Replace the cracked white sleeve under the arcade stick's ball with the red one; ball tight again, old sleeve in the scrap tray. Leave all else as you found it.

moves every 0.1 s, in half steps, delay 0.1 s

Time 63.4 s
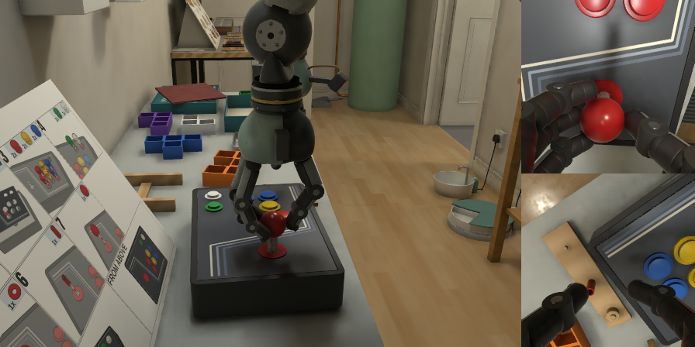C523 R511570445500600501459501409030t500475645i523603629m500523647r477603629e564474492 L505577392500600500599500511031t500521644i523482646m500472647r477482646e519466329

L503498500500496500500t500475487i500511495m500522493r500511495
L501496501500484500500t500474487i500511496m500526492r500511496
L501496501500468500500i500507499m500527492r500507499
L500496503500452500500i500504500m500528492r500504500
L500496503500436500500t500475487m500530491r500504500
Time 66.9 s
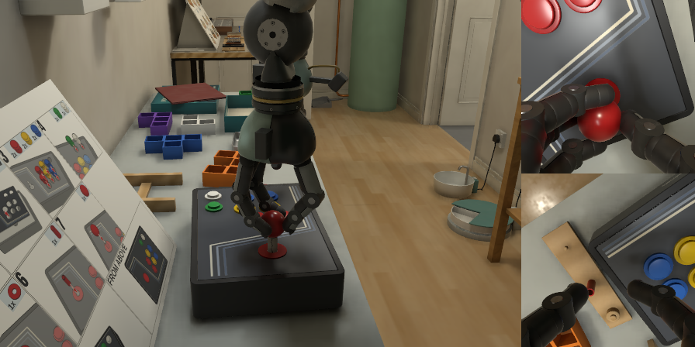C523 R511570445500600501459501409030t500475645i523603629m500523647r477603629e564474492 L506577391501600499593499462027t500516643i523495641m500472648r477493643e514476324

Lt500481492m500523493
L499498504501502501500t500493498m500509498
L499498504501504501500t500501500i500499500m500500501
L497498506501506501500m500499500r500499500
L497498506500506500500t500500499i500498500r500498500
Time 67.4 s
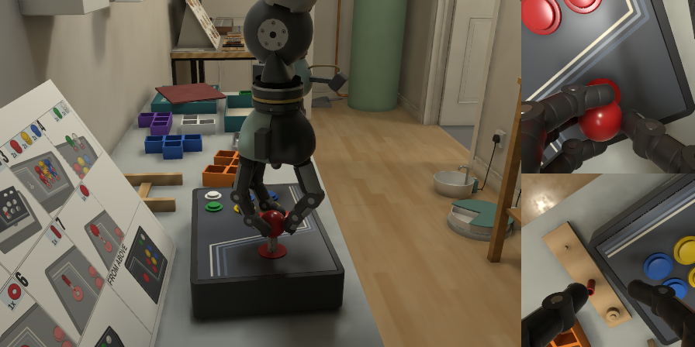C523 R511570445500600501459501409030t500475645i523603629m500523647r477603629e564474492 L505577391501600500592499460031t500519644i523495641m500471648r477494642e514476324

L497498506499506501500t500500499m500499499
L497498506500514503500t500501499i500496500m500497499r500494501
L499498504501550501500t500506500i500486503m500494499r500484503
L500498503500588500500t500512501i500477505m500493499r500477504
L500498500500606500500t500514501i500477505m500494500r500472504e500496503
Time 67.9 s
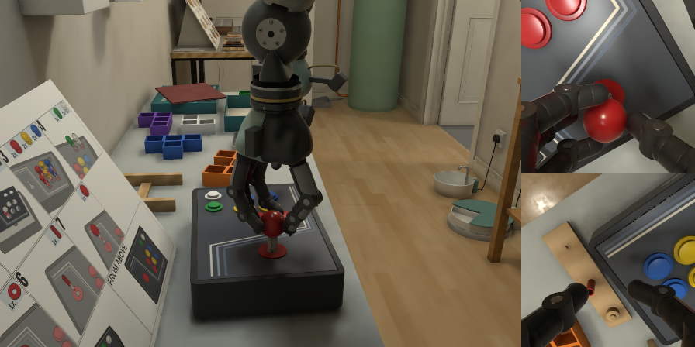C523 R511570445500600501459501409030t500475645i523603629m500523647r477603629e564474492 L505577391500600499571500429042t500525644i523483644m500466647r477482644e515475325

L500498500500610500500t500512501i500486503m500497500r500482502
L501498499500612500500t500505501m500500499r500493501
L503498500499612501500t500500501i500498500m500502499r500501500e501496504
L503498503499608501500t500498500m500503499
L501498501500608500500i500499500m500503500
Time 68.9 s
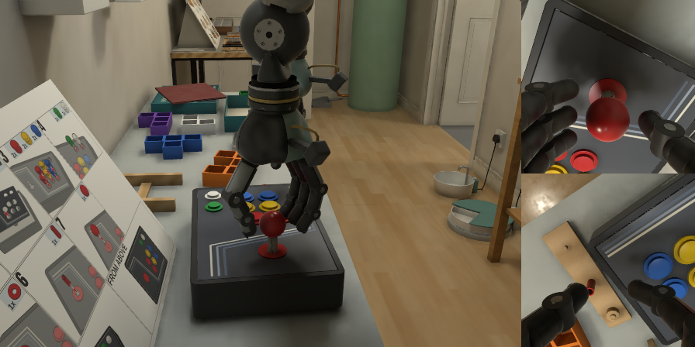C523 R511570445500600501459501409030t500475645i523603629m500523647r477603629e564474492 L504577391500600500404500472048t500533645i523469646m500468646r477468646e517471326

L503498503500610500500e501496504
L501498501500608500500
L503498500500608500500
L504498501499612501500
L504498501499612501500e500494508
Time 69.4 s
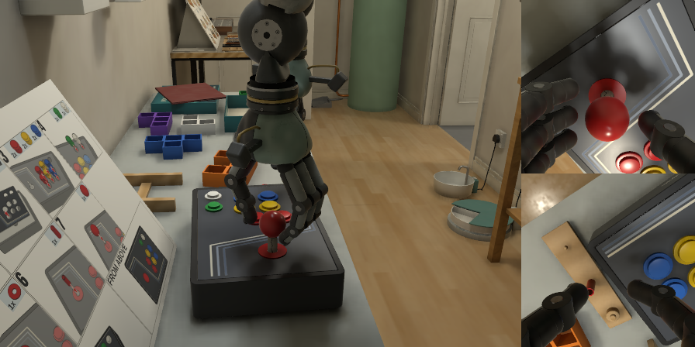C523 R511570445500600501459501409030t500475645i523603629m500523647r477603629e564474492 L504577392501600501420500561047t500533645i523469646m500468646r477468646e518469326

L504498501500608500500
L504498501500610500500
L501498501500612500500
L503498500500610500500e497498506
L504498501500610500500e490514493
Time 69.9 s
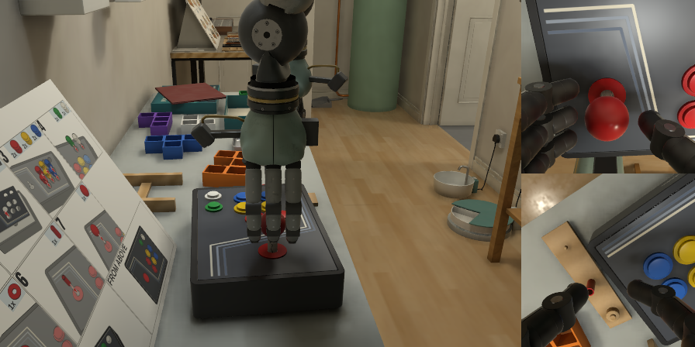C523 R511570445500600501459500409030t500475645i523603629m500523647r477603629e564474492 L504577392501600500522500597047t500533645i523469646m500468646r477468646e519466328

L504498501500608500500t500499500i500501500m500501500r500501500
L503500500500610500500t500495500i500505500m500505500r500505500e499498504
L503498500501608501500t500492500i500508500m500508500r500508500
L503498500499610501500t500489500i500511500m500511500r500511500
L503498500499602501500t500497500i500500501m500500501r500501500e502492510
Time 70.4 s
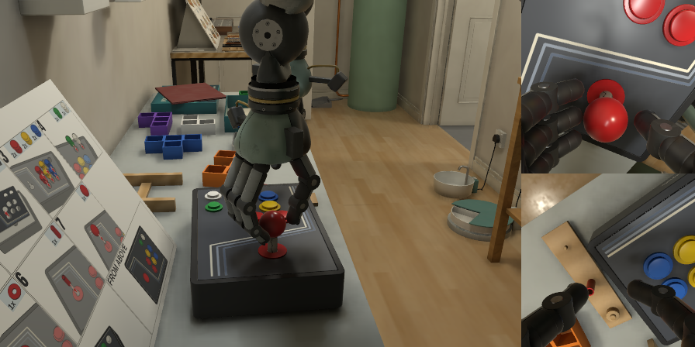C523 R511570445500600501459501409030t500475645i523603629m500523647r477603629e564474492 L505577391501600500591499541038t500529645i523474646m500473646r477473646e518466328

L504496501500562500500t500498499i500500499m500501500r500499500
L507498501500512500500t500496498i500500499m500502499r500500499
L506498503500456500500t500492497i500504498m500505498r500503499
L504498501500412500500i500503499
L503496503500392500500t500493498i500505499m500507498r500505499
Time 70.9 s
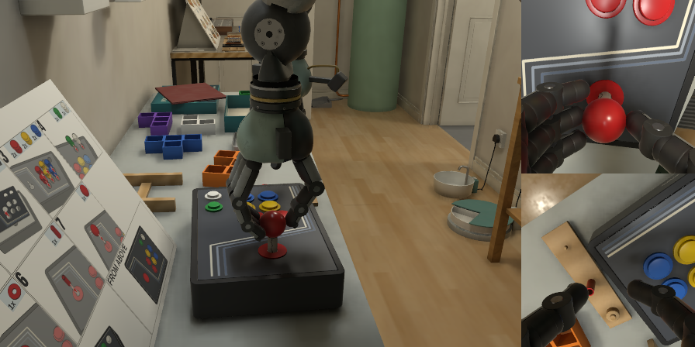C523 R511570445500600501459501409030t500475645i523603629m500523647r477603629e564474492 L505577392501600499593500537030t500521643i523478645m500474647r477477646e519465329

L501496501500390500500t500494499m500508499e491516492
L501498501500388500500i500503500
L501498501500388500500i500502500m500509498r500502500
L501498501500388500500t500494499i500502500m500510498r500502500
L503498500500392500500e493514493
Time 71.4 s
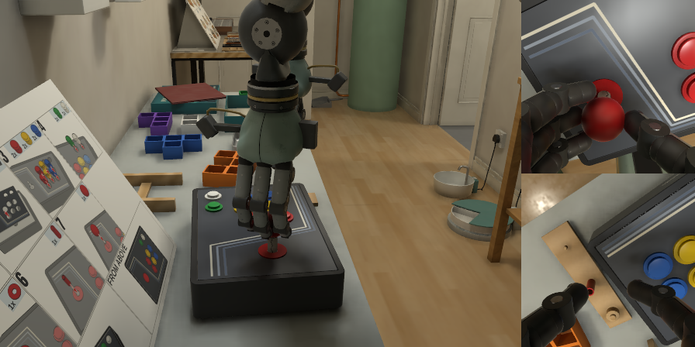C523 R510570445500600501459501409030t500475645i523603629m500523647r477603629e564474492 L504577392501600500515500599029t500520643i523482645m500473647r477481645e517468328

L503498500500392500500t500493498r500502500
L503498500500390500500i500501500m500511498
L503498500500390500500
L504498499500390500500i500501500r500501500e494514494
L504498499500392500500
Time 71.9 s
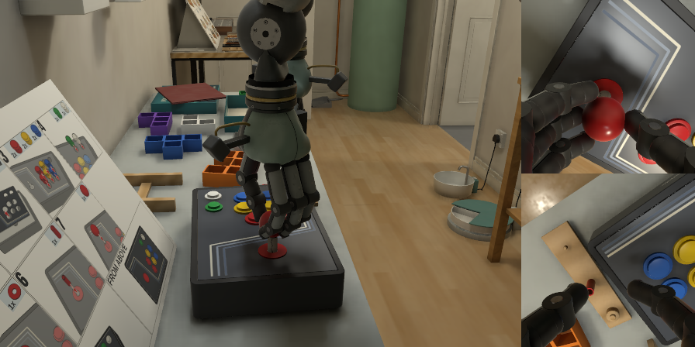C523 R511570445500600501459501409030t500475645i523603629m500523647r477603629e564474492 L504577392500600501423500563029t500521644i523484645m500474647r477483645e516471325

L504498499500390500500
L506498500500390500500e493512496
L506498500500390500500
L504498501501392499500
L504498501500390500500
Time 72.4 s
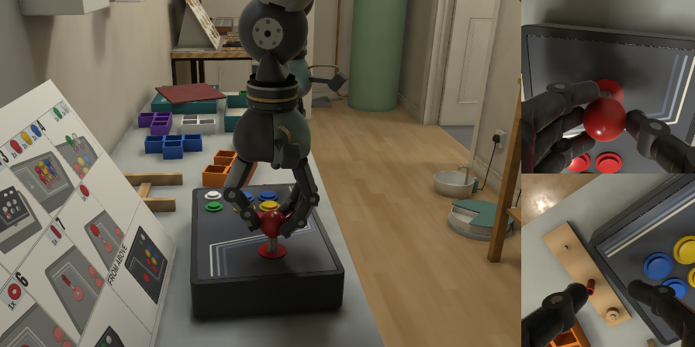C523 R511570445500600501459501409030t500475645i523603629m500523647r477603629e564474492 L504576391500600500406500466029t500521644i523484645m500475647r477483645e516474324

L504498501500390500500e493512496
L504498501501388501500
L506500500501390501500
L504498501500390500500
L504498501501390499500e494510500
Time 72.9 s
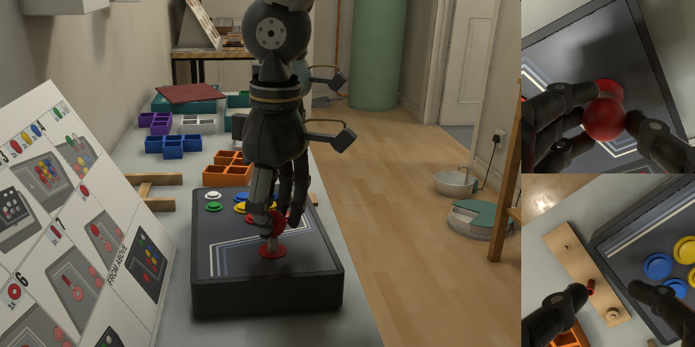C523 R511570445500600501459501409030t500475645i523603629m500523647r477603629e564474492 L504576391499600499481499402029t500521644i523484645m500475647r477483645e515475324

L506498503501392499500
L506498503500390500500
L506498503500392500500e503490508
L506498503501390501500
L503498503501398501500
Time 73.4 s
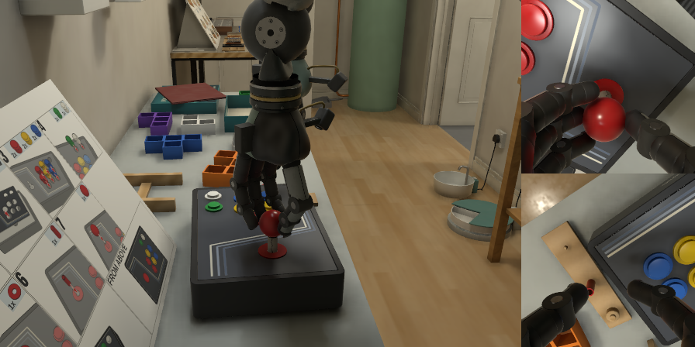C523 R511570445500600501459501409030t500475645i523603629m500523647r477603629e564474492 L505576391500600499574500433029t500521644i523484645m500474648r477483645e515475324

L503498503500436500500
L503500500500478500500
L503500500
hold
Lt500494498m500508498
L501498501500502500500t500498499m500503499
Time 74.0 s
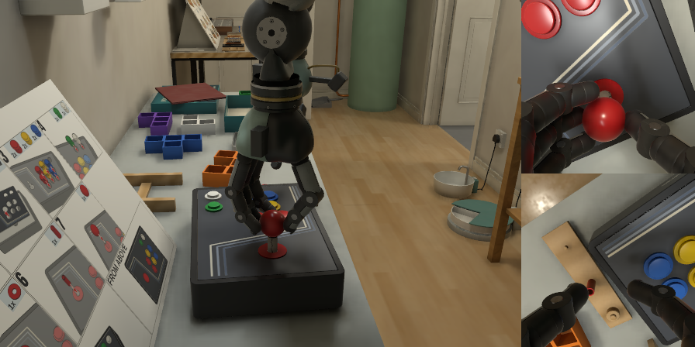C523 R511570445500600501459501409030t500475645i523603629m500523647r477603629e564474492 L505576391500600499590500456029t500521644i523484645m500474648r477483645e515475324

L501500501500504500500t500501500m500499500
L500500503500504500500i500499500r500499500
L500500503500512500500t500501500i500498500m500499500r500498500
L500498500500548500500t500501500m500499500
L500498500499588501500t500503500i500496500m500497500r500496500e500496503
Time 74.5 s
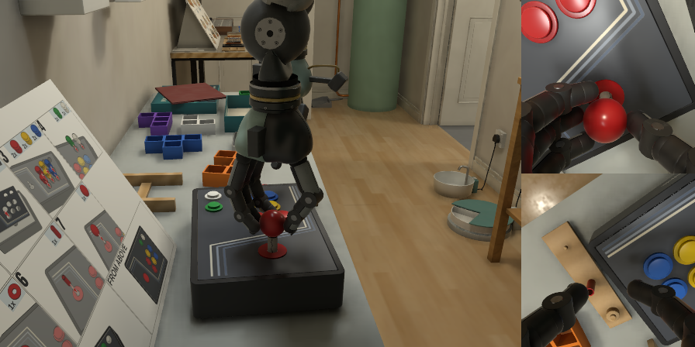C523 R511570445500600501459501409030t500475645i523603629m500523647r477603629e564474492 L505577391501600500581499441033t500523644i523483645m500473648r477482645e515475324

L501498501499606501500t500508501i500491501m500494500r500491501
L501498501500608500500t500511500i500488501m500494499r500489501
L501498501500608500500i500489501m500497499r500490501
L503498500500610500500t500505500i500493501m500500499e501496501
L503498500500610500500t500501501
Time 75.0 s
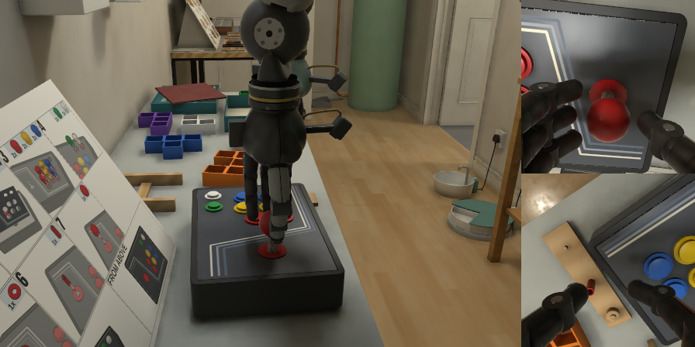C523 R511570445500600501459501409030t500475645i523603629m500523647r477603629e564474492 L504576391500600500493500400048t500534644i523470646m500468647r477471646e516473325

L503498500500610500500
L501498501499610501500e500492506
L501498501499610501500i500499500
L501498501500608500500r500499501
L501498501500608500500e501496504
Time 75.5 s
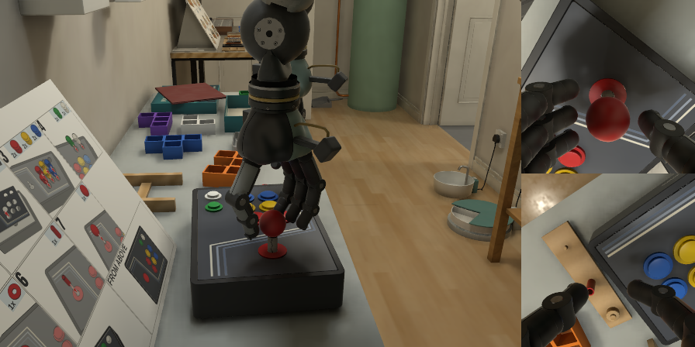C523 R511570445500600501459501409030t500475645i523603629m500523647r477603629e564474492 L504577391500600500411500455048t500533645i523469646m500468647r477469646e517470326

L503498503500608500500
L504498501499610501500
L504498501499608501500
L503498503500608500500e500496503
L503498500500610500500
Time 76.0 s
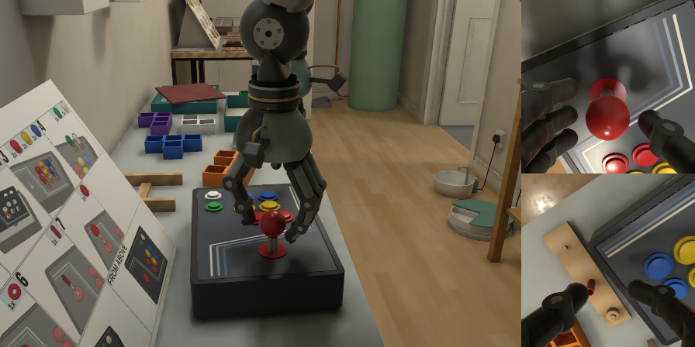C523 R511570445500600501459501409030t500475645i523603629m500523647r477603629e564474492 L504576392500600500415500553048t500533645i523469646m500468647r477468647e518468327

L503498500500610500500
L504498501500610500500
L504498501500610500500
L504498501500608500500e494508500
L504498501501610501500e490520493
